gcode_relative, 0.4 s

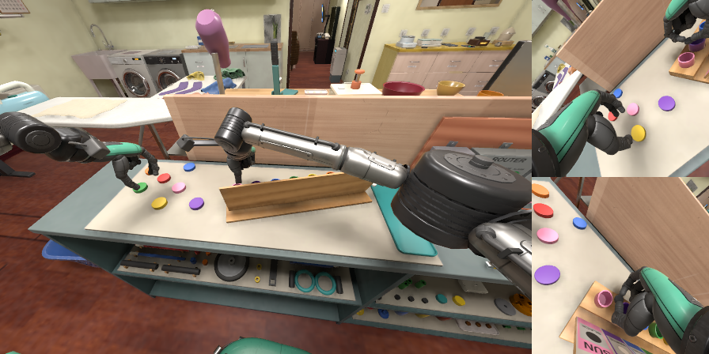R 523 186 101, -8 -3 -100, 94 32 -9, 4, tips 18 33 106, 18 60 108, 6 45 63, -11 43 56, -22 42 51. L 440 429 139, 1 1 -100, -100 9 0, 45, tips 15 -17 124, 24 -77 125, 6 -77 125, -10 -40 66, -22 -39 60. Base. Head 12 34. Camera 159 18 464, 71 17 -68, 20 -98 -3

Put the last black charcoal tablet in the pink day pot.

T1 G91 G1 X-2.1 Y6.3 Z-10.5 A-0.2 B0.0 C0.3 S0.0
T2 G91 G1 X0.0 Y0.0 Z0.0 A0.0 B0.0 C0.0 S45.1
